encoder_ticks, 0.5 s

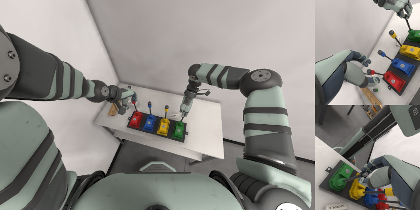R joints 106 22 54 78 72 -58 166, 434 -164 1004, -1 1 -100, -90 44 1, 13, tips 13 25 105, 20 52 105, 6 50 105, -8 36 48. L joints 165 -16 -12 136 -37 4 -23, 420 129 1132, 0 1 -100, -86 51 1, 41, tips 13 -12 104, 20 -66 105, 6 -66 105, -9 -34 55. Torso joints 835. Base. Head 0 56. Camera 126 -2 1555, 56 0 -83, 0 -100 0
3258,2299,2661,2935,2869,1393,3941,13,13,25,105,20,52,105,6,50,105,-8,36,48,3923,1865,1915,3594,1632,2090,1781,41,13,-12,104,20,-66,105,6,-66,105,-9,-34,55,835,0,0,2048,2047,2685

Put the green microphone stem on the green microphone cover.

3207,2373,2778,2951,2908,1466,4026,0,15,31,103,19,47,104,5,47,104,-8,36,48,3925,1864,1916,3593,1632,2088,1783,41,14,-12,104,20,-65,105,6,-66,105,-9,-34,55,834,0,0,2048,2047,2685
